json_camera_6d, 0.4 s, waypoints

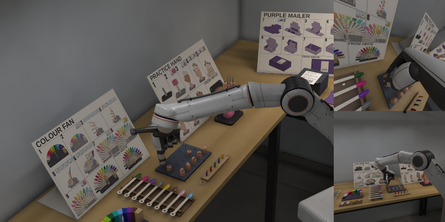R -20 174 1944, 7 86 51, -11 -50 86, 3, tips 21 47 176, 23 81 178, 9 62 99, -14 57 88, -30 56 79. Base. Camera 1200, -6 -86 -51
{"arm": {"position": [-0.020, 0.174, 1.944], "rotation": [-0.992, 0.112, -0.063, -0.111, -0.500, 0.859], "gripper": 0.003, "thumb": [0.021, 0.047, 0.176], "index": [0.023, 0.081, 0.178], "middle": [0.009, 0.062, 0.099], "ring": [-0.014, 0.057, 0.088], "little": [-0.030, 0.056, 0.079]}, "base": [0.000, 0.000, 0.000]}

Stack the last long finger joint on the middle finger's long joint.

{"arm": {"position": [0.004, 0.096, 1.938], "rotation": [-0.970, 0.175, -0.167, -0.232, -0.483, 0.844], "gripper": 0.000, "thumb": [0.022, 0.056, 0.174], "index": [0.024, 0.073, 0.175], "middle": [0.009, 0.062, 0.094], "ring": [-0.014, 0.058, 0.083], "little": [-0.030, 0.058, 0.075]}, "base": [0.000, 0.000, 0.000]}
